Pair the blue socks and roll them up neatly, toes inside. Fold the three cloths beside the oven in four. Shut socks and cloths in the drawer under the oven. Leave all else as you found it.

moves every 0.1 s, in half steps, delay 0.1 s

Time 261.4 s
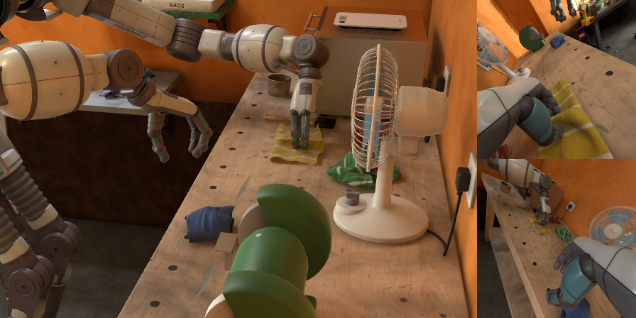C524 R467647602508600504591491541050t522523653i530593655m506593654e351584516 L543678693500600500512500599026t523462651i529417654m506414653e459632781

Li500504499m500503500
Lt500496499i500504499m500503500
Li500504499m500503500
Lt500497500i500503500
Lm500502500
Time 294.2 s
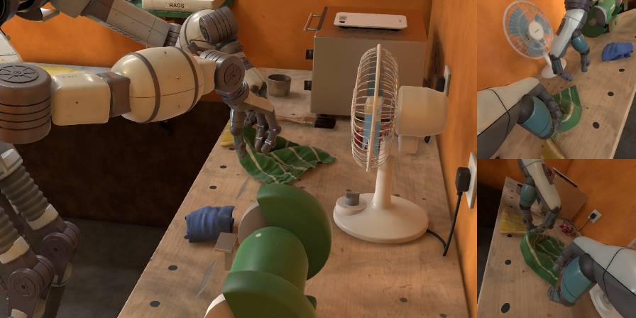C524 R511657627501600501574499567037t521529653i530587654m506587654e406595535 L505654669500600500424500565000t522448650i530431653m506430653e451638789

R540530525500490500500
R536532521500494500500
R532536519e530512524
R525538516
R521536512500500498500
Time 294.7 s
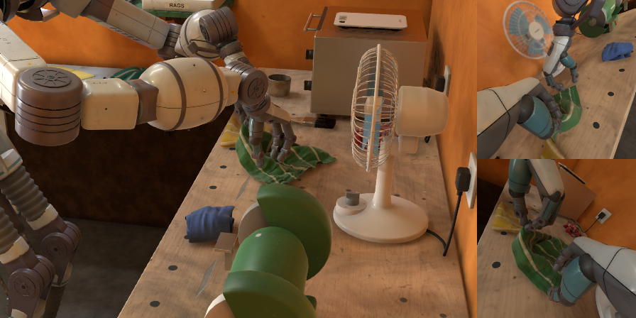C524 R521666633500600501571499571037t521529653i530587654m506587654e415600543 L505654669500600500424500565000t522448650i530431653m506430653e452638789

R515538509
R511536507
R508532505
R504532504
R502528500
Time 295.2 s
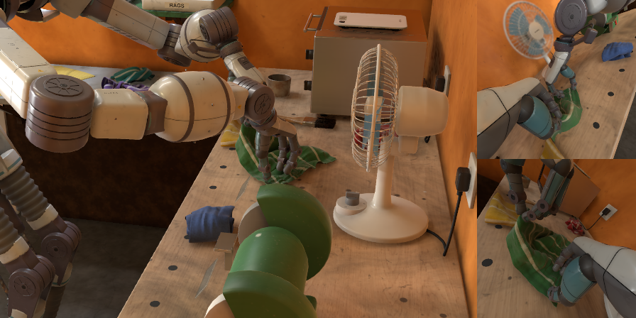C524 R524676635500600501571499571037t521529653i530587654m506587654e417605546 L505654669500600500424500565000t522448650i530431653m506430653e452638789

R500522500
R500512500
hold
hold
hold
R500506502t500502500i500498500m500498500
